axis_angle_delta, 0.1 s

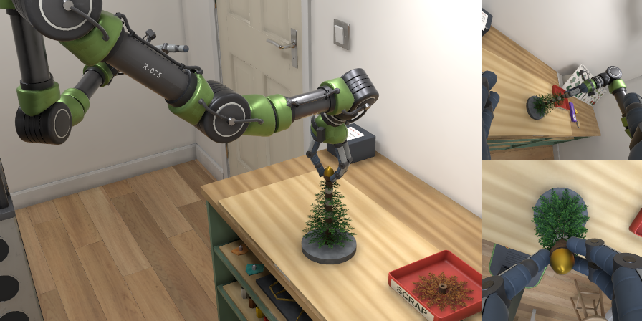R 652 -108 231, 0 -2 -100, 50 -87 2, 17, tips 0 -19 145, 12 14 146, -12 16 147. L 448 289 427, 81 -54 -22, -19 -60 77, 126, tips 0 75 145, 12 -74 147, -12 -74 147. Base. Camera -57 -1266 1005, 34 81 -48, 91 -41 -6

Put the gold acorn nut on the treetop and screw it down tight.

right position: -0.1 0.1 0.0; rotation: 0.01 0.00 -1.00 33.0; gripper: 0.2; thumb: 0.0 0.8 -0.2; index: 0.0 -0.4 -0.2; middle: 0.0 -0.7 -0.2
left position: 0.0 0.0 0.0
base: 0.0 0.0 0.0
